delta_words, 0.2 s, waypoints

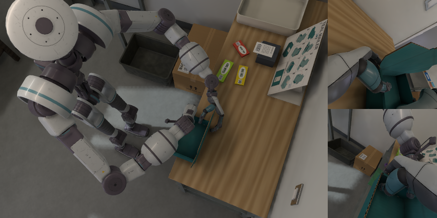R -45 1724 585, -2 100 1, 38 -1 92, 4, tips 21 47 151, 30 71 153, 6 72 153. L 56 1693 523, -59 20 -78, -79 -35 50, 63, tips 27 -15 153, 30 -98 155, 6 -98 155. Base. Camera 2535, -11 93 35, 99 11 0

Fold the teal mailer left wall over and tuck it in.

R up 1 tipright 1 close 4t504519493i500487496m501494498 L down 14 away 1 tipaway 0 close 13t491496500i500500500m500500500 B500499500
